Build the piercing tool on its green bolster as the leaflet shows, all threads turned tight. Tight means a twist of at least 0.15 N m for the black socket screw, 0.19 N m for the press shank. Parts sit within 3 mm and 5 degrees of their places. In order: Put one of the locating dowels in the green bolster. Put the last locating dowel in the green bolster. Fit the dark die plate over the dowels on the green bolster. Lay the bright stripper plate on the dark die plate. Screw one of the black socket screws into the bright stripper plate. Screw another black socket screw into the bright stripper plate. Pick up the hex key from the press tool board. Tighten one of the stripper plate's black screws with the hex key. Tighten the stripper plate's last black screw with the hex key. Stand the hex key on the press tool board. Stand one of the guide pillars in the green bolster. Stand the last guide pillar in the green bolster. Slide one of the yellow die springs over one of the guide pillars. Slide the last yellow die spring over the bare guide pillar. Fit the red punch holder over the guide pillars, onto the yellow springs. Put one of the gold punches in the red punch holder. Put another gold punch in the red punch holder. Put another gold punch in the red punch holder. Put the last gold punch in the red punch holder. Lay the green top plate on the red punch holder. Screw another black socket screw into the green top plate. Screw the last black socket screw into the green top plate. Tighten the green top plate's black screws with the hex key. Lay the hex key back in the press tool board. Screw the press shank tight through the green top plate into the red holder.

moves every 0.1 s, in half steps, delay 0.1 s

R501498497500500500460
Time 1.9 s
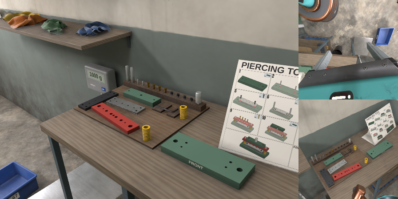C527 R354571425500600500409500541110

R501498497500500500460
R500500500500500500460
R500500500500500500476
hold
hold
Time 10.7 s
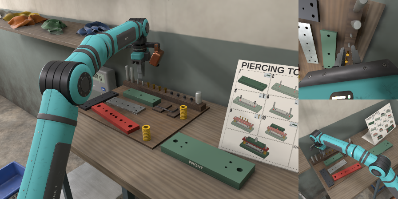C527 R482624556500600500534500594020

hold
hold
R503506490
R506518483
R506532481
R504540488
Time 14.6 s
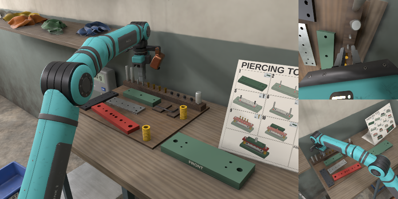C527 R483630557499600500534501594020

R501512497
hold
R501500497
R499498498500500500480
hold
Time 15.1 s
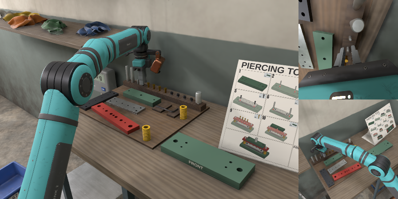C527 R483633557499600500534501594020

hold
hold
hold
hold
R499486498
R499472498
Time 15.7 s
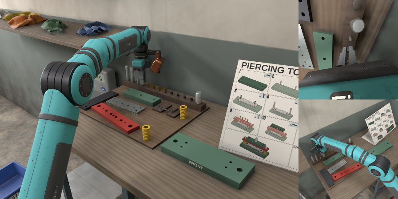C527 R483633557499600499534501594007

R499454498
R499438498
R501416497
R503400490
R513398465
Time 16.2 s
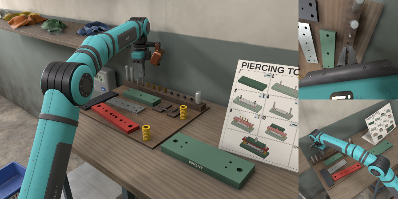C527 R483619557499600500534501594007

R528412437500498500500
R542444404
R552476384500498500500
R557500374500498500500
R558508371
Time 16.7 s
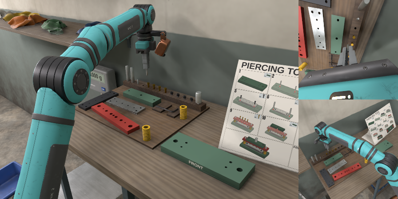C527 R492609538499600500533500594007

R558510369499496498500
R558510370
R559510370
R558512369499498498500
R558512369
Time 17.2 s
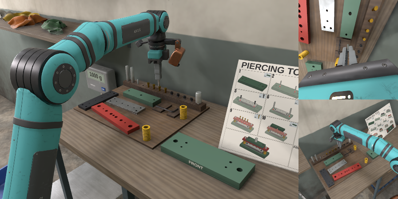C527 R504612511500600500531500595007

R556512370500496500500
R557510370
R557510370
R558510371499498498500
R558512371
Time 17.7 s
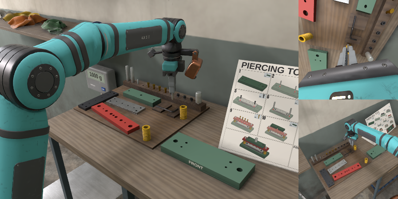C527 R517615484499600500529500596007

R557510372499498498500
R557510370498498499500
R557510370498496499500
R555510371
R556512371
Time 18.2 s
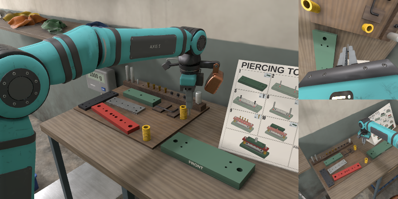C527 R529618457500600500527500596007

R555510372500498500500
R557512372
R558512372499496498500
R556514372
R555514373
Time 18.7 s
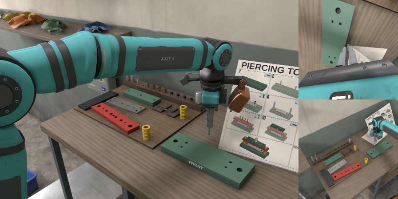C527 R542621431500600501526500597007

R548516386498498499500
R543518402
R529520430498498501500
R519518454
R509512477
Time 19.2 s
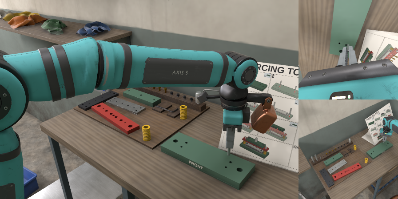C527 R550625412499600500524500597007

hold
hold
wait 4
R496498501
hold
hold
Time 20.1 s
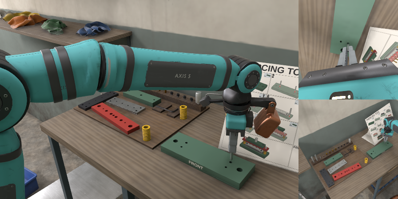C527 R550626411499600500524501597007

hold
R498506499
R495514497
R495524497
R498530499
R498530499
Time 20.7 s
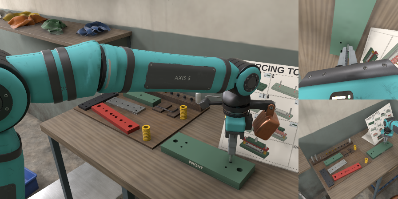C527 R550629411499600500524501597007

R498528500
R498516499
hold
R498502499
hold
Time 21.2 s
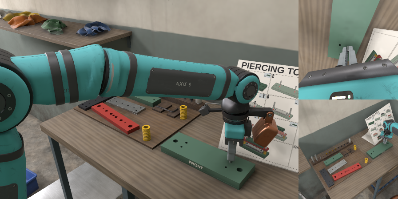C527 R550633411500600500524500597007

hold
R498502499500500500513
hold
hold
hold
hold
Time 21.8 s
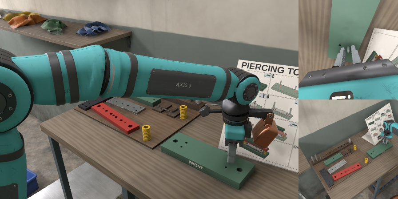C527 R550634411499600500524500597020

hold
hold
R498474500
R495452505
R483436529
R468438560
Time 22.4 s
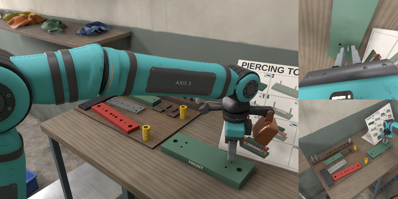C527 R550630411499600500524500597020

R454450590
R445466611500502500500
R439478620
R436486623
R435490624
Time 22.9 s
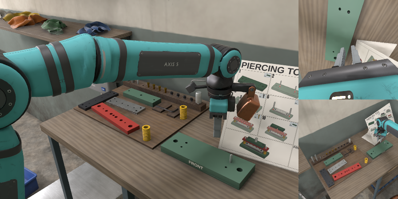C527 R540622431500600499525501597020

R436490626502502499500
R436492626
R436490626
R436492625
R436492625501502502500
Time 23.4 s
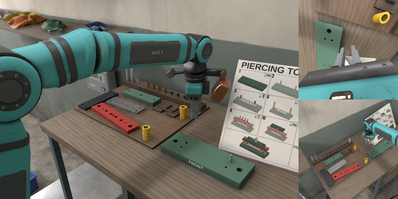C527 R527620458500600499526501597020

R437490627
R437492627
R435492626502502499500
R435492626
R436490626502502499500
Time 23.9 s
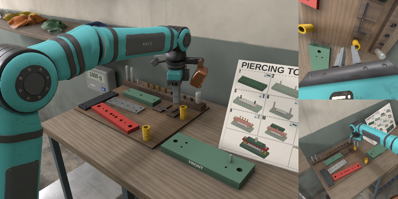C527 R515619484500600499527501596020

R436492626
R436492624501502502500
R436492625
R438492624502502501500
R437492625
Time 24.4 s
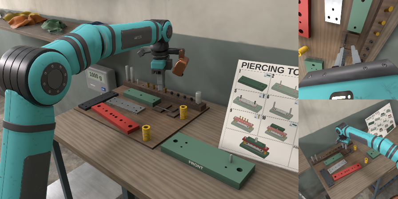C527 R502617511500600499528501596020

R437492625502502499500
R437492625
R437492623
R437494624501502502500
R438500624
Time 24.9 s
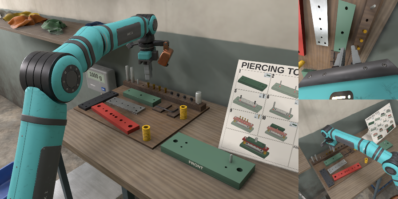C527 R489616538500600499529500596020

R439508619
R447522605
R456530585502502499500
R473534555
R484532530
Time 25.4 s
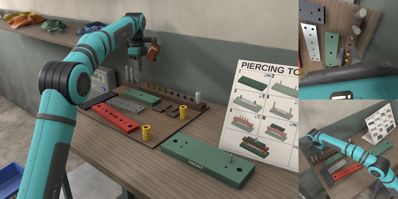C527 R478620560500600499530501595020

R495520510
hold
hold
hold
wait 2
R501498497
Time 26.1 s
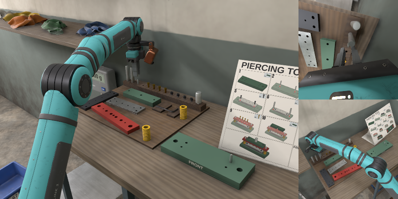C527 R476624563500600500531500595020

R503498497
hold
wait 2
R501508497
R501522496
R501534496
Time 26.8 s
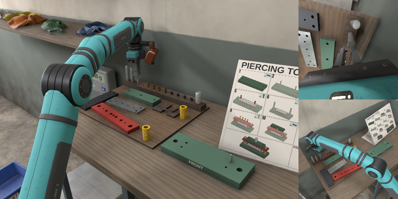C527 R477625563500600500531500595020

R499540498
R499534498
R499526498
R499514498
hold
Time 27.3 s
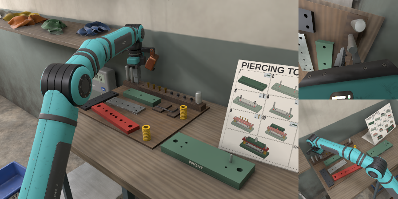C527 R477632563500600500531500595020

hold
R501498497500500500480
hold
hold
hold
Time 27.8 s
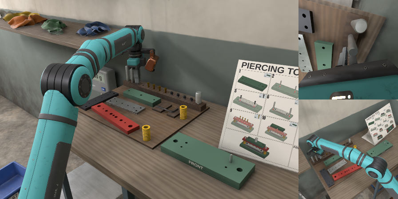C527 R477633563500600500531500595007

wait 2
R499486498
R499472498
R499454498
R499438498
R501418496
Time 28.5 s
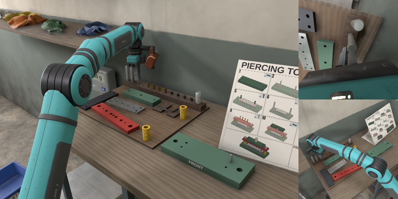C527 R477627563500600500531500595007

R501402491
R510398467
R522412438
R534444405
R540476384
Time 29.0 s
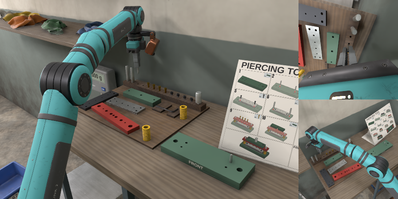C527 R480609555500600500531500595007

R543502373
R546510369500502500500
R545514368
R545514367
R544514367
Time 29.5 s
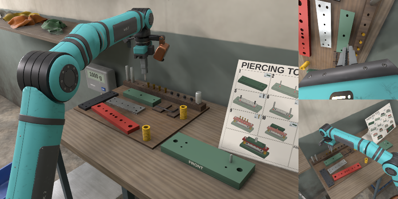C527 R489611528500600500532500595007

R545512369
R545512369
R545514369
R545514369497502499500
R545514369
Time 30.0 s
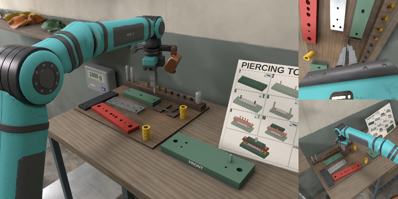C527 R499615501500600500532500595007

R545514369
R544514369500502500500
R544514369
R544514371
R544514370
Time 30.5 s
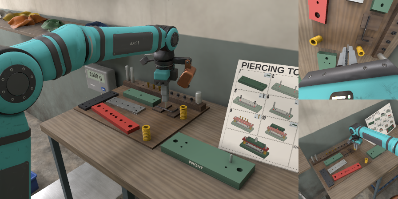C527 R509618474499600501533500594007

R544514370
R544516370
R542516373
R538518385497502499500
R532520404
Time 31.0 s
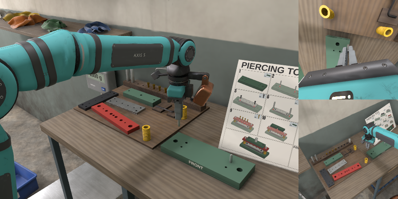C527 R518622447499600500533500594007

R523520433
R512518455
R505512477
hold
hold
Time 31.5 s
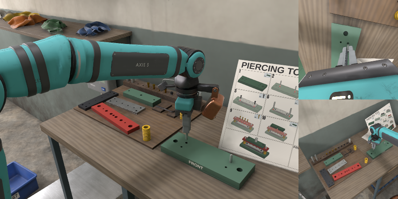C527 R521626438500600499534501594007

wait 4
R496498499
hold
hold
hold
R498506501
R498514501
R497524499
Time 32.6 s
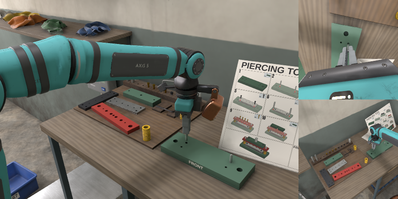C527 R521627438500600499534501594007

R497530499
R497530499
R497528499
hold
R497506499
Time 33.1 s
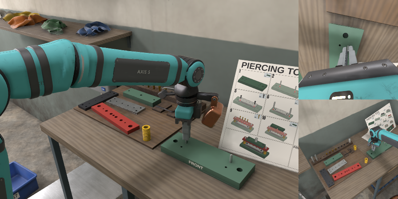C527 R521634438499600499534501594007

hold
hold
R497498499502500499513
hold
hold
R497498499500500500500
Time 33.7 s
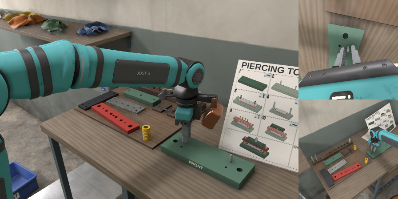C527 R521634438500600500534500594020

hold
hold
R498474501
R495452504500498500500
R475436524500490500500
R448440551500482500503
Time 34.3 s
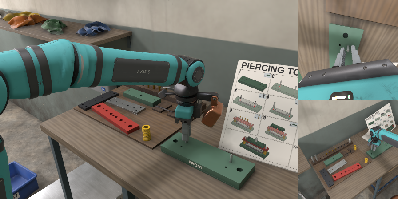C527 R521630438500600500533500594020

R423456577500472500500
R410470595500468500504
R401484601500464500500
R398490606500464500504
R397494606502462500500
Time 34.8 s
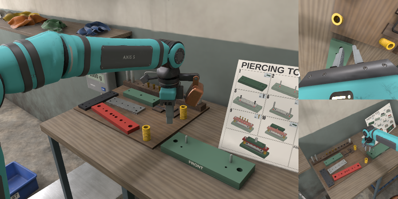C527 R505622455500600499513501599031

R398496605502462502504
R397498605502462502500
R397498605500464502503
R397498606500464500500
R397498607502464500504
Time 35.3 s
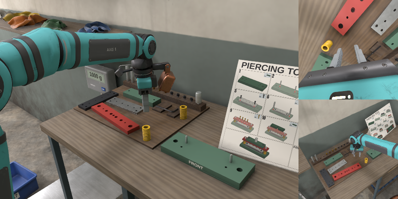C527 R484622478500600499486501599038

R397498607502462500500
R398498606502462502504
R397498606501462502500
R399498605501462503504
R399498606502462501500
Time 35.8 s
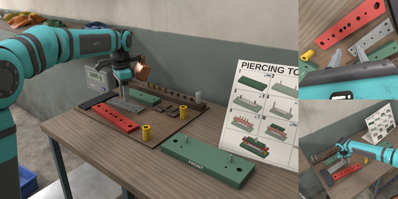C527 R463622500500600499460501592050

R399498605502464501503
R399500607502464501500
R401502604502464501504
R409506593502466501500
R423510580500472500503
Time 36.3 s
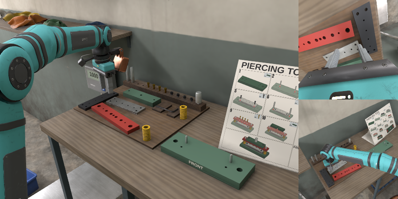C527 R442622522501600500437501578057

R444512557500480500500
R462514538501486501500
R482510519
hold
hold
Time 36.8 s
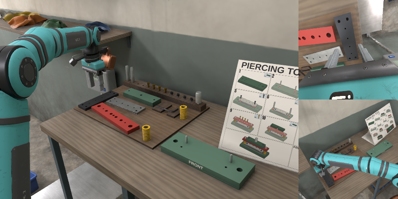C527 R432625533500600500428501569060

hold
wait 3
R503496497
R504496496
hold
R503498497
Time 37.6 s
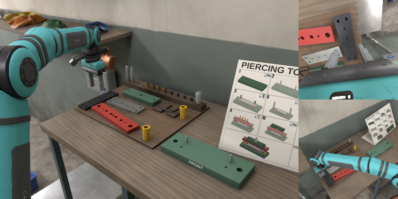C527 R432625533500600500428500569060

hold
hold
R500518497
R500540497
R500564497
R501572499
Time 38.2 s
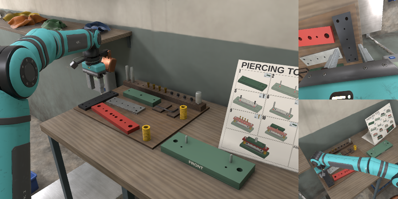C527 R432631533500600500428500569060

R500562497
R500546497
R500524497500500500500
hold
hold
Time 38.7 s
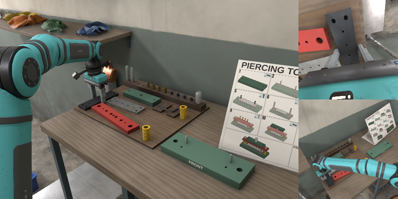C527 R432640533500600500428500569060

R500498497500500500460
R500498497500500500460
R501498499500500500460
R501498499500500500490
R501498499500500500490
R501498499500500500490
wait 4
R500474497
R504452493500502500500
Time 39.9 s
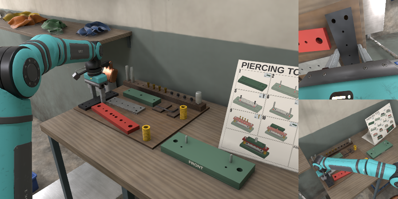C527 R432640533500600499428500569056

R523432472500510500500
R548426446503520500500
R573432420501530501500
R587448403500538500500
R593464395500540500500
